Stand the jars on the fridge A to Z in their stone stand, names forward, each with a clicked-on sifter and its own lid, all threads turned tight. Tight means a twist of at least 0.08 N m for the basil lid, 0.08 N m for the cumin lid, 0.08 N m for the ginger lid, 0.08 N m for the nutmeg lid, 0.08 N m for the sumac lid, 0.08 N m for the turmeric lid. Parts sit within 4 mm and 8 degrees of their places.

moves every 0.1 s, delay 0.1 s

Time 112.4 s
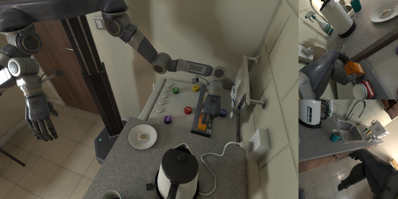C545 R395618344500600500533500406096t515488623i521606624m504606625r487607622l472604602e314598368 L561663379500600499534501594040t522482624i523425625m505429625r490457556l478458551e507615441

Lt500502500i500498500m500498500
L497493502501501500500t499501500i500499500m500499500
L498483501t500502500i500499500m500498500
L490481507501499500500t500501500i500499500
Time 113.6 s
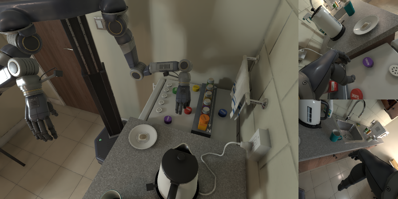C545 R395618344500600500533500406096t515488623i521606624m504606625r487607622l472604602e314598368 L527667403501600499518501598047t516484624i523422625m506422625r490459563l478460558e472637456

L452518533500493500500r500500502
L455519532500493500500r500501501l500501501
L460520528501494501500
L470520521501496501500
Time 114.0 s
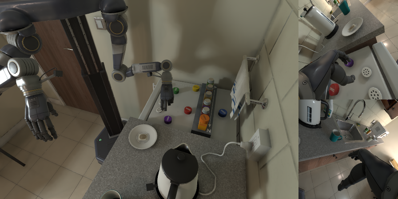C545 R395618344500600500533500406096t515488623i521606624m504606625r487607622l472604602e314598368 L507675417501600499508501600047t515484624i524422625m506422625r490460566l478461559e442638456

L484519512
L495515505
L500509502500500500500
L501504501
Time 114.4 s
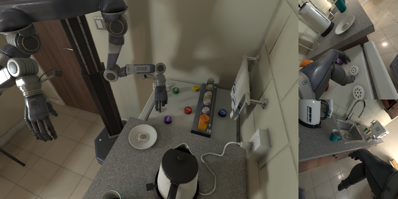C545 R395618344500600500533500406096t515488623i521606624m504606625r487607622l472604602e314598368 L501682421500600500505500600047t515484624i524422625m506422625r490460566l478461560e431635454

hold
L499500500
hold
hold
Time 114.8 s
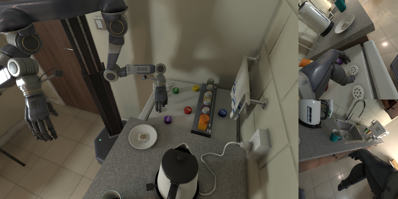C545 R395618344500600500533500406096t515488623i521606624m504606625r487607622l472604602e314598368 L501683421500600500505500600047t515484624i524422625m506422625r490460566l478461560e431635454

L500509501
L500518501t500496500i500505500m500504500
L500519501t500495500m500505500
L500515501i500506500m500505500
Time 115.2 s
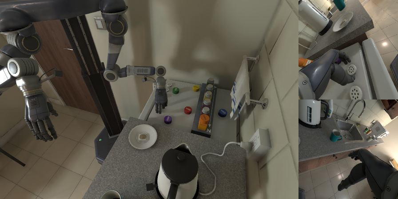C545 R395618344500600500533500406096t515488623i521606624m504606625r487607622l472604602e314598368 L501688421500600500505500600043t515482624i524425626m506424625r490460566l478461560e431635454

L500508501t500496500i500506500m500505500
L500504502i500505500m500505500
Lt500496500i499506500m500505500
Lt500501500i499507500m500499500
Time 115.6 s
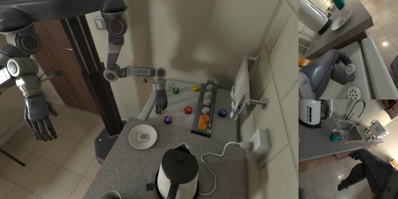C545 R395618344500600500533500406096t515488623i521606624m504606625r487607622l472604602e314598368 L501690421500600499505501600036t515480624i524429626m506430625r490460566l478461560e431635454

Lm500499500
Li500508499
L501505503t500499500i500509499
hold
Lt500494499i499504498m500502499
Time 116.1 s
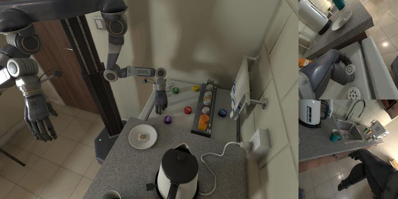C545 R395618343500600500533500406096t515488623i521606624m504606625r487607622l472604602e314598368 L501690420500600499505501600036t515482624i525433626m506429626r490460566l478461560e431635454

Lt500489499i498505498m500504499r500500498l501499498
Lm500504499r500500497
Lt501491499i499506499r500500497l501499497
Lr500500497
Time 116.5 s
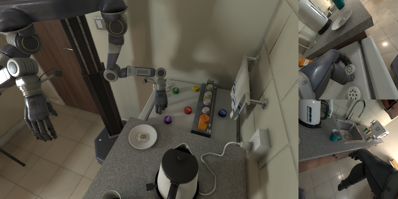C545 R395618344500600500533500406096t515488623i521606624m504606625r487607622l472604602e314598368 L501690421500600500505500600033t515480624i524433626m506430625r490460564l479461558e431635454

L501502502r500500497l500500498
L504492501500498500500r500500497l500500498
L511478498500495500500
L527467491500487500500t501493499r500500497l500499498
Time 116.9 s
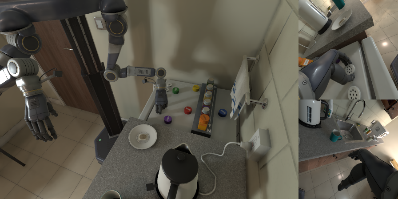C545 R395618343500600500533500406096t515488623i521606624m504606625r487607622l472604602e314598368 L501689421500600500504500600033t515480624i524433626m506431625r490460560l479460555e431635454

L542464485500480500500t500494499i499505499m500502499r500499498l500499498
L552467482500475500500
L556470480500473500500r499498500
L557472479499473500500t501492499
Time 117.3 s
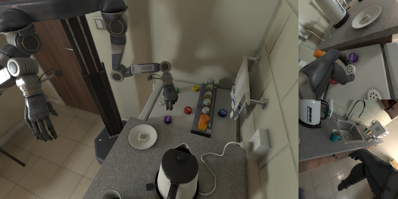C545 R395618344500600500533500406096t515488623i521606624m504606625r487607622l472604602e314598368 L518674415500600501477499597033t515480624i524433626m506431625r491459558l479459553e442638456

L557473479499473500500t501491499m500503500r499499499
L557474480499472499500i499505499r500499499l500499499e552497502
L557474479500472499500m500503499r500499498e553492498
L555478481500473500500e552488492
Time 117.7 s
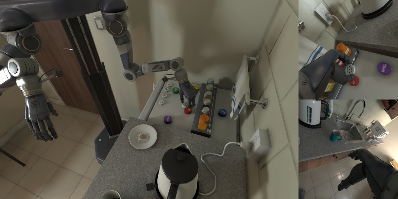C545 R395618344500600500533500406096t515488623i521606624m504606625r487607622l472604602e314598368 L542663405500600500441500580033t515480625i524433626m506431625r490458558l478459552e464638457

L550484481499475500500l500500499e545486488
L537496487500482499500
L522506493500489499500
L509508498
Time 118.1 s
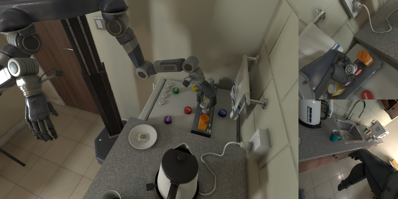C545 R395618344500600500533500406096t515488623i521606624m504606625r487607622l472604602e314598368 L564656397499600500417499555033t515480625i524433626m506431625r490457556l478458551e483633453

L501505500500498499500t502492499
L499502502t501494499i500504499m500502500r500500501l501500501
hold
Ll501501501
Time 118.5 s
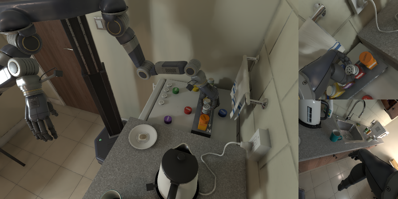C545 R395618344500600500533500406096t515488623i521606624m504606625r487607622l472604602e314598368 L566659396500600500414500551033t515480625i524433626m506431625r490457556l478458551e484633452

Lr500501501l500501501
L499500500
L499500499
L499500498
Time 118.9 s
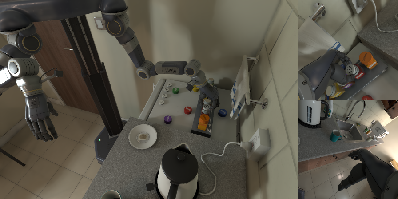C545 R395618344500600500533500406096t515488623i521606624m504606625r487607622l472604602e314598368 L566659396500600500414500551033t515480625i524433626m506431625r490458558l478459553e484633452

L499501498
L499503499
L499505501
L499506501
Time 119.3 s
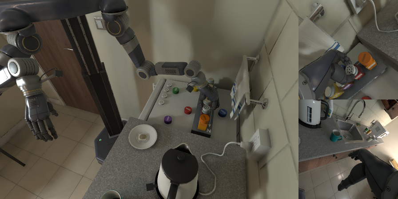C545 R395618344500600500533500406096t515488623i521606624m504606625r487607622l472604602e314598368 L566660395500600500414500551033t515480625i524433626m506431625r490458558l478459553e484633452

L500505501
L499504501
L499502501
L499502501t501495499i499503499m500502499
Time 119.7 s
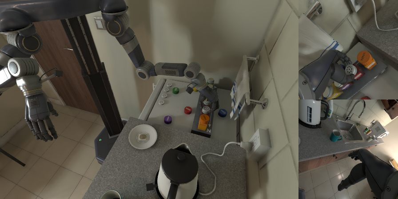C545 R395618344500600500533500406096t515488623i521606624m504606625r487607622l472604602e314598368 L566662395500600500414500551033t515480624i524433626m506431625r490458558l478459553e483633452

L499501501t500499500i500501500m500501500
L499500501t500501500i500499500m500499500
Lt500502500i500498500m500498500
Lt500503500i500497500m500496500
Lt500505500i500496500m500496500
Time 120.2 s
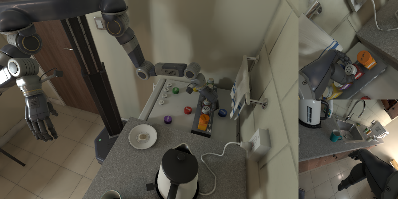C545 R395618344500600500533500406096t515488623i521606624m504606625r487607622l472604602e314598368 L566663395500600500414500551037t515482624i524432626m506429625r490458558l478459553e483633452

Lt500502500i500492500m500495500r500500502l500500502
Lt500499500m500497500
Lr500501506l501502503
L500496501l501502503
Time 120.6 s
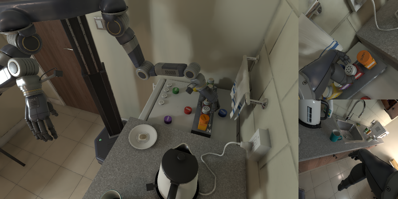C545 R395618344500600500533500406096t515488623i521606624m504606625r487607622l472604602e314598368 L566663395500600500414500551045t515484624i524424626m506424625r490458560l478460554e483633452

L500490501i499500500r500501505l501501503
L497488503r500500502
L491491506l500500502
L487496510r500500501
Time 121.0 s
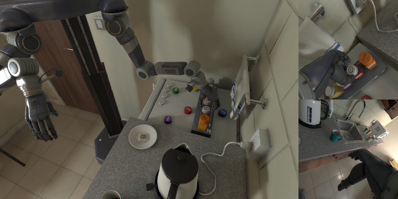C545 R395618344500600500533500406096t515488623i521606624m504606625r487607622l472604602e314598368 L565659396500600500414500551044t515483624i523423626m506424625r490460565l479461558e483633452

L485499512
L487503510
L493507505
L498510501
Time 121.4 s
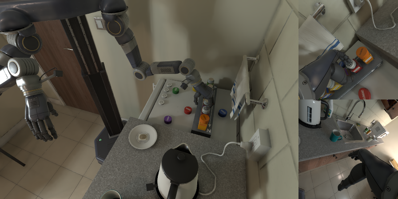C545 R395618344500600500533500406096t515488623i521606624m504606625r487607622l472604602e314598368 L560660400501600500414500551044t515483624i523423626m506424625r490460566l478461559e477635454

L499514501500500501500
L499519501i501500500
L499523502i501499500
L498524502m500498501
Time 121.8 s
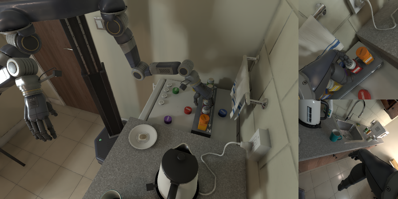C545 R394618344500600500533500406096t515488623i521606624m504606625r487607622l472604602e314598368 L561661399504600498414504551042t515483624i523426625m506426624r490460566l478461559e476635454

L497524502
Li501497501m500496502
hold
Li501496502m500495503
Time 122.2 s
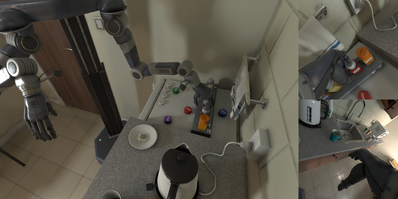C545 R394618344500600500533500406096t515488623i521606624m504606625r487607622l472604602e314598368 L561661399505600496414506551042t515483624i524426624m506426624r490460566l478461559e475636454

L497516502i501495502m500494503
L497503502
L497493502503498505500t500505500i501489501m500488502
L497487504502493503500i500490500m499489501
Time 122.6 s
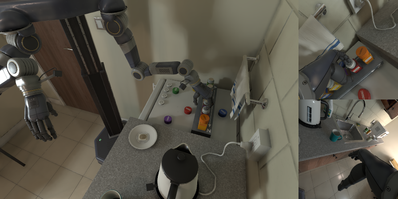C545 R395618344500600500533500406096t515488623i521606624m504606625r487607622l472604602e314598368 L560660400502600499414502551046t515483624i524422626m506422626r490460566l478461559e475636454

L494487509501483502500i499497500m500494500
L487494515500471501500i499502500m500502499
L483503519500463500500i500504500m500505499
L484510520500460500500
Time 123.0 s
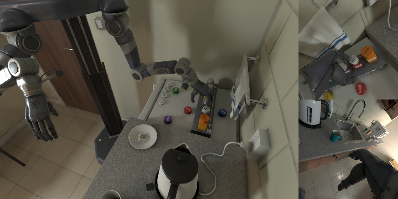C545 R395618344500600500533500406096t515488623i521606624m504606625r487607622l472604602e314598368 L557657404500600499402500521057t515488624i524417626m506415626r490460566l478461559e474636453

L485517520500459501500
L485522520500459501500e496501499
L487527518501463500500e499500500
L489533517501468500500
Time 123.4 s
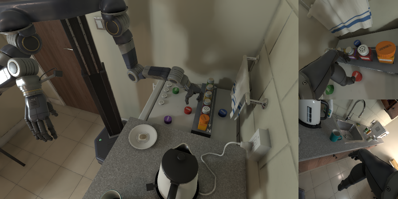C545 R395618344500600500533500406096t515488623i521606624m504606625r487607622l472604602e314598368 L550665413500600499408500461055t515488624i524418626m506418625r490460566l478461559e468637452

L491532512500477500500
L494525506500488500500
L498515502500496500500
L499508501
